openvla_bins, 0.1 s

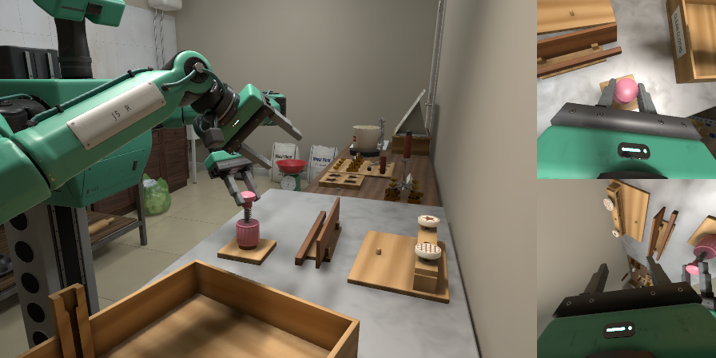R 21 -56 676, 73 48 49, -67 63 39, 70. L -48 44 850, 44 87 -24, -72 18 -66, 38. Base. Camera 1206, 0 -96 -26

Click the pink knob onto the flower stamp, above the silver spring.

128 128 128 128 128 128 163 128 127 128 128 128 128 64 128 128 128
